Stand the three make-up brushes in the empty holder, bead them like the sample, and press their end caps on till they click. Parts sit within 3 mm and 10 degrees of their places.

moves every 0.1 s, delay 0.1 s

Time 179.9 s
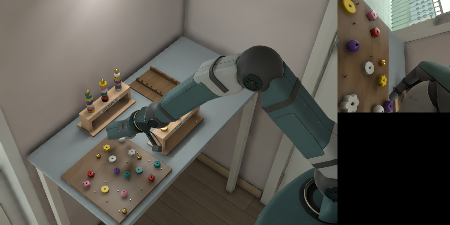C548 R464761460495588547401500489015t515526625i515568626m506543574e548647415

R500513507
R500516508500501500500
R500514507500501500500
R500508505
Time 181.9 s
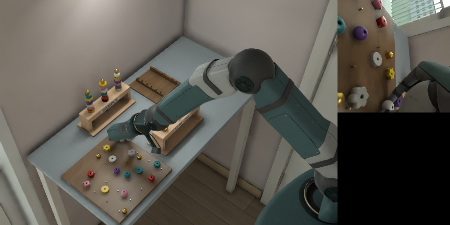C548 R464767463496588547400500491007t516531624i515561625m507544568e545651418

R514470505500502500500
R524463510500504500500
R531461513500505500500
R534463514500506500500
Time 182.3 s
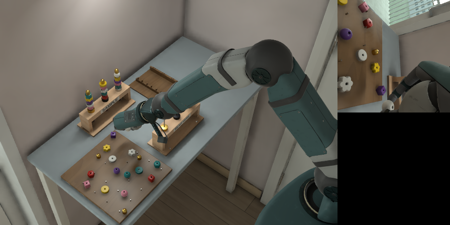C548 R471754466497588547400500495007t516531624i515561625m507544568e553644416

R535464515500506500500
R536464516500506499500
R538466516500507499500
R540469517500508499500
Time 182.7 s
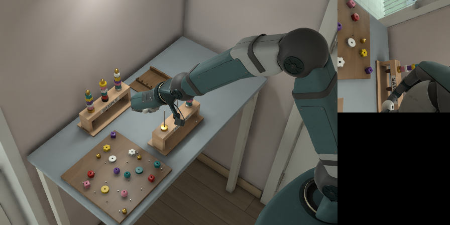C548 R485739471501588547400500503007t516531624i515561625m507544568e567634412

R542472518500508500500
R543475519500509500500
R545481520500509499500
R545487520500509499500
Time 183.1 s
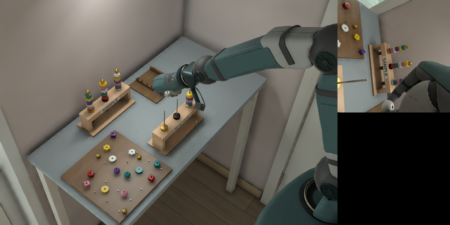C548 R502727478506588547401499515007t516531624i515561625m507544568e580627407

R537492517500508499500
R527494513500506500500
R515497508
R507499504
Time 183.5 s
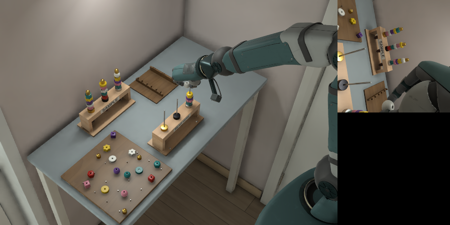C548 R516724484511588546403499525007t516531624i515561625m507544568e588625404

hold
hold
R500500501500500500500
hold
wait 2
